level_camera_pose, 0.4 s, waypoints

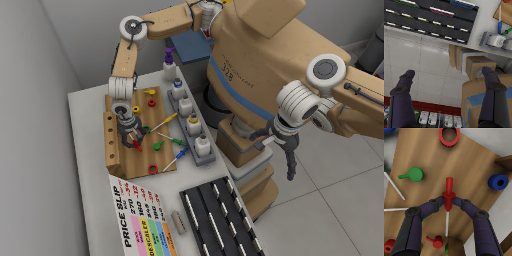R -229 967 587, 6 100 -8, -82 0 -58, 10, tips 0 -13 145, 0 14 146. L 219 670 364, 0 100 0, -57 0 82, 126, tips 0 75 146, 0 -74 147. Base. Camera 1876, 0 83 56, 100 0 0
R443742397506600492418500442010t500500500i500500500 L555668341500600500443500582126t500500500i500500500 B500500500

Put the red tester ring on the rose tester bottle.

R443743396505600492418500442000t500514494i500478490
